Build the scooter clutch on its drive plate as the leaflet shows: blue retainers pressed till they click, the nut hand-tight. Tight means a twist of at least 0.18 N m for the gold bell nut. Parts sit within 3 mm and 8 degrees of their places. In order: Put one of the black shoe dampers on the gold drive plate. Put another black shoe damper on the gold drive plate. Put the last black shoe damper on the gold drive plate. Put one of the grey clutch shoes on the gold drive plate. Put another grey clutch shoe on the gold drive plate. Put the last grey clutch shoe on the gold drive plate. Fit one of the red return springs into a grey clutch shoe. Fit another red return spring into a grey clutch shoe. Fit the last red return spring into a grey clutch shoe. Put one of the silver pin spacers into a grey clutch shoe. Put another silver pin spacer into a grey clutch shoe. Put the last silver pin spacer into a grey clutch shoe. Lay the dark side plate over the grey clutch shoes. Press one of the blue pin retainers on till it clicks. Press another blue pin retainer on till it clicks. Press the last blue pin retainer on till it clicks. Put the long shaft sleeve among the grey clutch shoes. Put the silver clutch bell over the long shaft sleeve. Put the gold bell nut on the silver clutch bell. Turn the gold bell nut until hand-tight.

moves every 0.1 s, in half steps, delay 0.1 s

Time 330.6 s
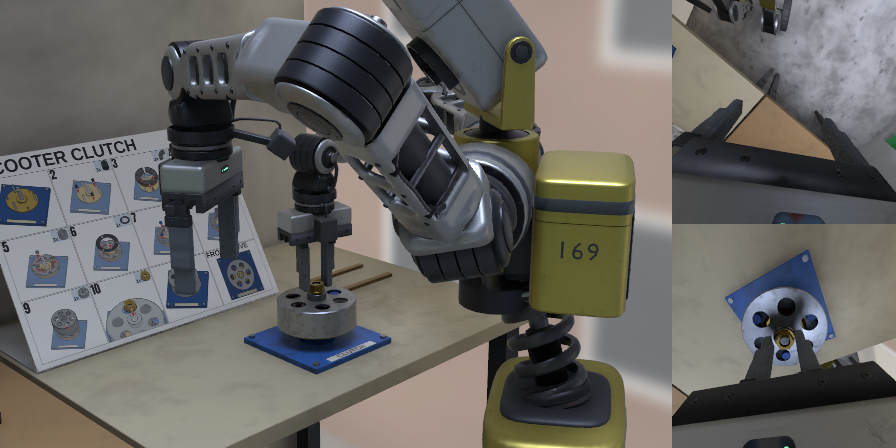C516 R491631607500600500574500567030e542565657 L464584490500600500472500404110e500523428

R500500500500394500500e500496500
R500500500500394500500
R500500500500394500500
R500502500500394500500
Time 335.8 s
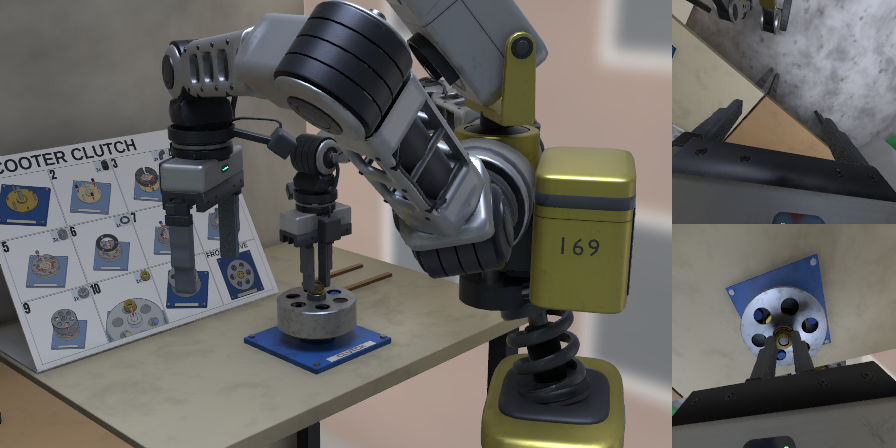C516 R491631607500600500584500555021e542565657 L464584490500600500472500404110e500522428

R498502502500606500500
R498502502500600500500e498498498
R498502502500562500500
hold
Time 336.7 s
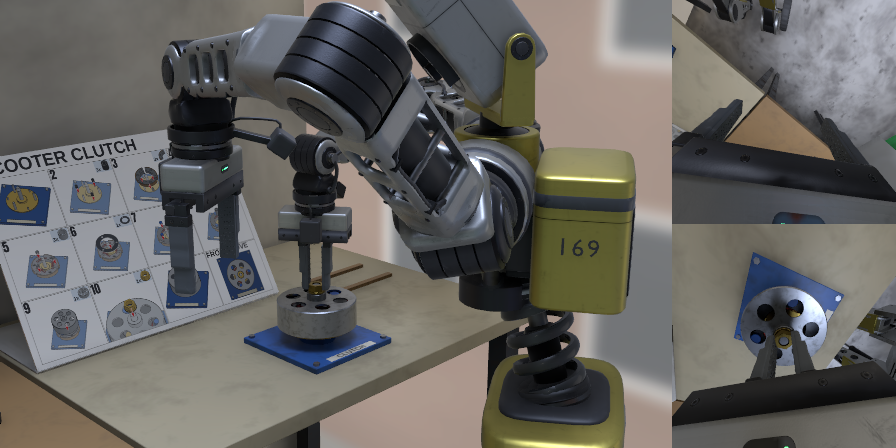C516 R491631607500600500598500480031e542565657 L464584490500600500472500404110e500522428

hold
hold
R500498498500492500500
R500498500500454500500
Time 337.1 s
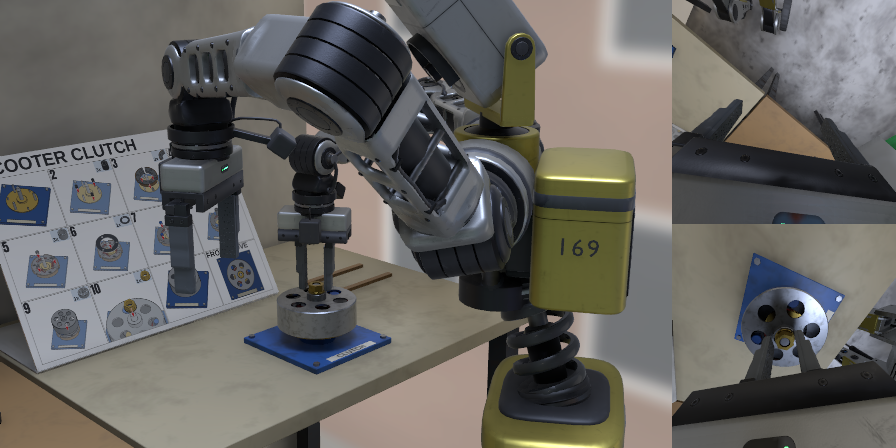C516 R491631607500600500598500483030e542566657 L464584490500600500472500404110e500522428

R500500500500414500500
R502500500500398500500
R502500500500396500500e500496498
R500500500500394500500
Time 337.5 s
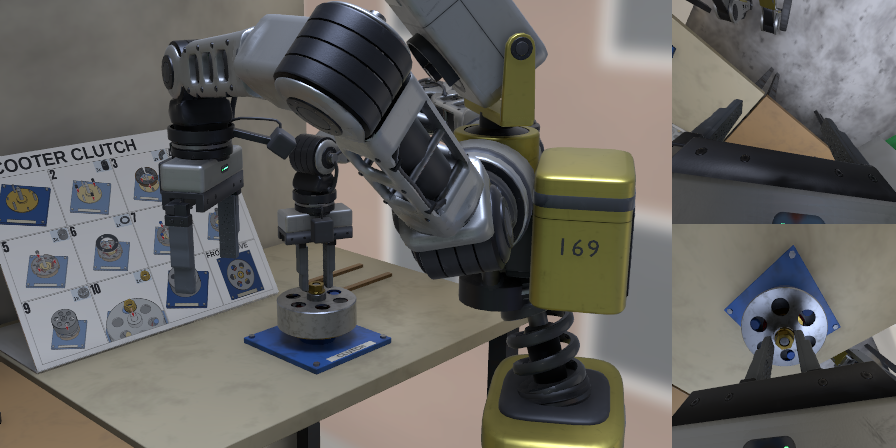C516 R491631607500600500586500551030e542566657 L464584490500600500472500404110e500522428

R498500500500394500500
R500500500500394500500
R500500500500394500500e500496500
R500500500500394500500
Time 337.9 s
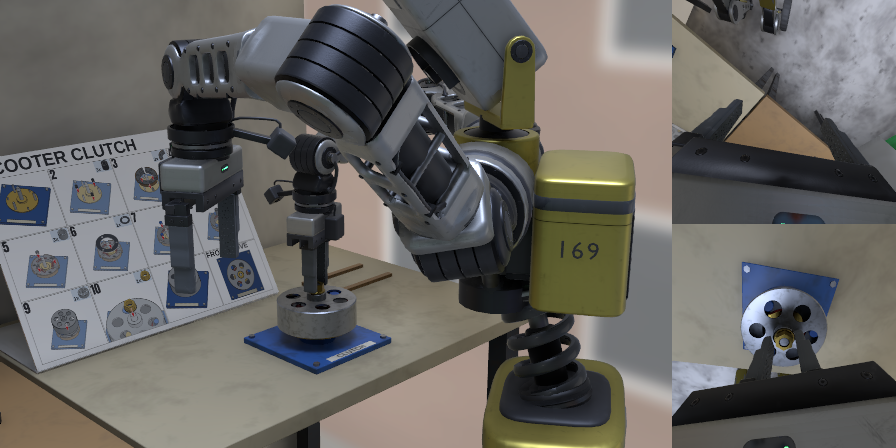C516 R491631607500600500522500598030e542565657 L464584490500600500472500404110e500522428

R500500500500394500500
R500502500500394500500
R500500500500394500500e500494500
R500500500500394500500
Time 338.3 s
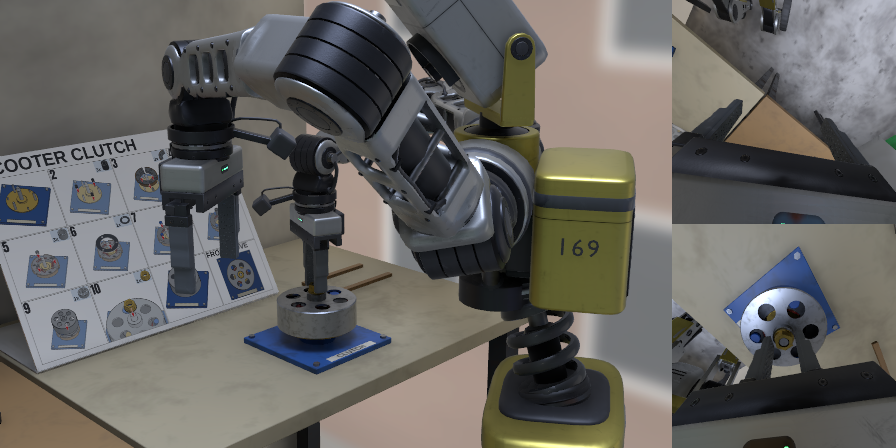C516 R491631607500600500454500589030e542566657 L464584490500600500472500404110e500522428

R500500500500394500500
R500500500500396500500
R500500500500396500500
R500500500500394500500e500494500
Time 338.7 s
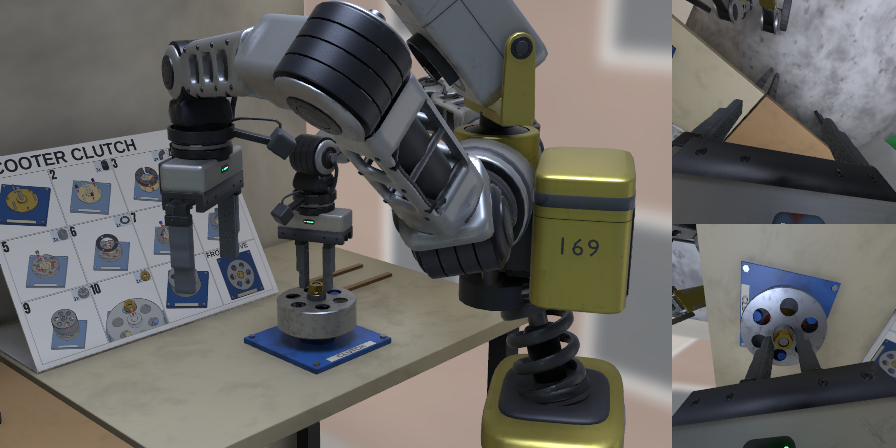C516 R491631607500600500402500519030e542566657 L464584490500600500472500404110e500522428

R500500500500394500500
R500500500500394500500
R500500500500394498500
R500500500500394498500e498496500
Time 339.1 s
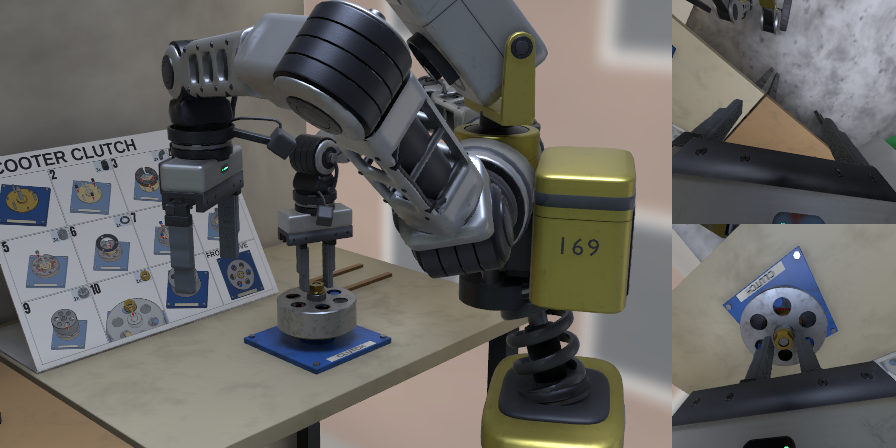C516 R491631607500600500419500442030e542565657 L464584490500600500472500404110e500522428

R500500500500394500500
R500500500500394500500
R500500500500394500500
R500500500500394500500e500494500
